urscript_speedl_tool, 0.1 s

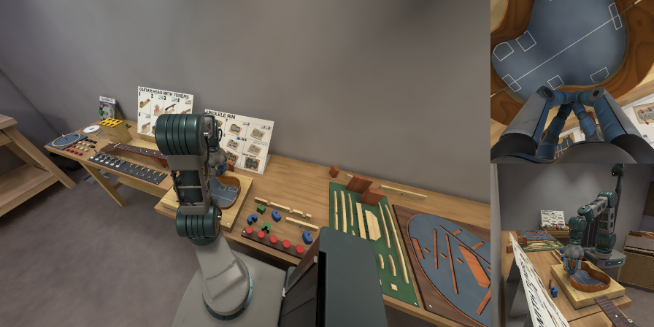R -141 606 580, 1 100 3, 11 -3 99, 1, tips 0 -11 156, 10 0 156, 0 10 157, -10 0 156. Base. Head -69 43. Camera 694, 0 68 73, 100 0 0

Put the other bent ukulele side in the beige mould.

speedl(in_tool([0.000, -0.002, 0.026, 0.00, 0.00, 0.00]), a=5)
rq_move(255)
set_thumb([0.000, 0.000, 0.000])
set_index([0.000, 0.000, 0.000])
set_middle([0.000, 0.000, 0.000])
set_ring([0.000, 0.000, 0.000])
set_base([0.000, 0.000, 0.00])
set_head([0.00, 0.00])
